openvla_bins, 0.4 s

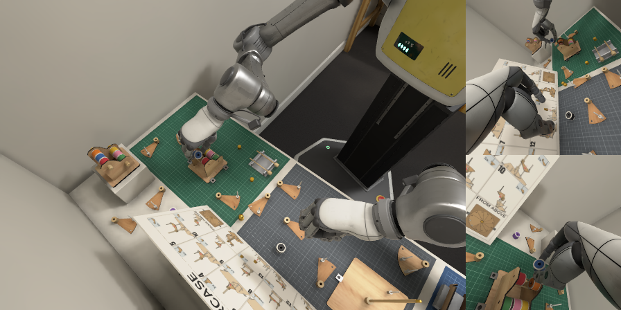R -100 -5 708, -18 45 88, -80 45 -39, 9, tips 15 32 134, 17 67 136, 7 47 74, -11 44 65. L 181 163 548, -14 62 77, 93 34 -10, 24, tips 14 -23 134, 16 -79 135, 7 -47 80, -11 -44 72. Base. Camera 737, -4 -50 -87

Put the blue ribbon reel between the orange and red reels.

131 124 130 169 91 141 0 128 128 128 128 128 128 128 128 128 128 128 128 128 128 128 128 128 128 58 128 128 128 128 128 128 128 128 128 128 128 128 128 128 128
